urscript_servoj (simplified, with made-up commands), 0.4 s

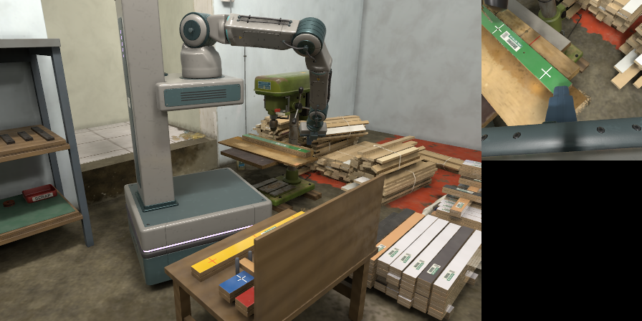R joints 46 90 38 95 0 10 -106, 559 17 382, 26 59 -76, 91 -42 -2, 0. Torso joints 309. Base. Camera -356 -1255 831, 39 86 -33, 91 -41 -1
servoj([0.8068, 1.5678, 0.6620, 1.6551, -0.0047, 0.1720, -1.8438])
rq_move(255)
set_torso([0.309])
set_base([0.000, 0.000, 0.0000])

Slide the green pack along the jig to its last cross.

servoj([0.7496, 1.6576, 0.6112, 1.5941, 0.0181, 0.0117, -1.7848])
set_base([0.000, 0.000, 0.0003])
